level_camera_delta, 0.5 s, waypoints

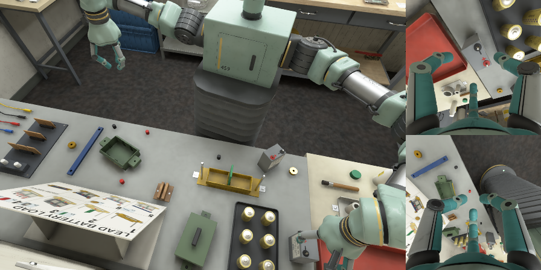R -291 478 632, 0 100 0, 93 0 38, 27, tips 0 -22 146, 19 11 147, -19 10 146. L 327 635 96, 0 100 0, -99 0 17, 84, tips 0 50 147, 43 -25 147, -44 -25 146. Base. Camera 776, 2 82 57, 100 -2 0

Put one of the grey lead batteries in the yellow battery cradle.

R500500499500500500500t500500500i500500499m500500500 L498561498500500499501t500499500i500500500m500500500 B500500500
